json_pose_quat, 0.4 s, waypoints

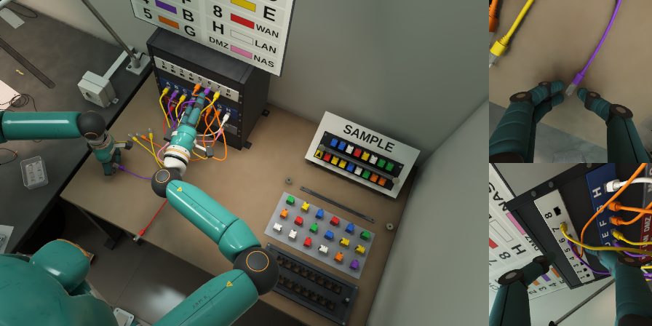R 644 -44 291, 98 21 -3, -10 33 -94, 55, tips 0 -31 145, 12 29 146, -12 54 147. L 474 184 17, -1 1 -100, -87 -49 0, 19, tips 0 19 145, 12 -17 146, -12 -17 147. Base. Camera 160 -395 1171, 40 17 -90, 46 -89 3
{"right": {"position": [0.644, -0.044, 0.291], "rotation": [0.612, -0.470, 0.541, -0.335], "gripper": 0.055, "thumb": [0.000, -0.031, 0.145], "index": [0.012, 0.029, 0.146], "middle": [-0.012, 0.054, 0.147]}, "left": {"position": [0.474, 0.184, 0.017], "rotation": [0.002, -0.862, 0.507, 0.006], "gripper": 0.019, "thumb": [0.000, 0.019, 0.145], "index": [0.012, -0.017, 0.146], "middle": [-0.012, -0.017, 0.147]}, "base": [0.000, 0.000, 0.000]}

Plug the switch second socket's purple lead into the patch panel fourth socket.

{"right": {"position": [0.620, -0.054, 0.285], "rotation": [0.499, -0.588, 0.457, -0.443], "thumb": [0.000, -0.030, 0.145], "index": [0.012, 0.030, 0.146]}, "left": {"position": [0.474, 0.184, 0.014], "rotation": [0.003, -0.863, 0.506, 0.009], "gripper": 0.020, "thumb": [0.000, 0.019, 0.146], "index": [0.012, -0.019, 0.147], "middle": [-0.012, -0.018, 0.147]}, "base": [0.000, 0.000, -0.001]}
